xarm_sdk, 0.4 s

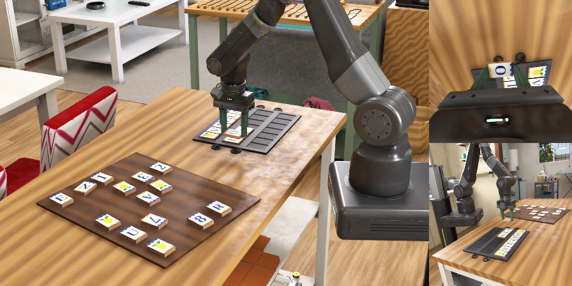R 429 -283 68, 0 0 -100, 90 -43 0, 55. Camera 353 1395 834, 7 -90 -43, -100 -7 -2
arm.set_servo_cartesian([429.4, -282.8, 67.8, 179.9, -0.2, 64.3])
arm.set_gripper_position(422)

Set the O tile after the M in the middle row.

arm.set_servo_cartesian([407.2, -377.6, 67.1, 180.0, -0.1, 66.1])
arm.set_gripper_position(321)
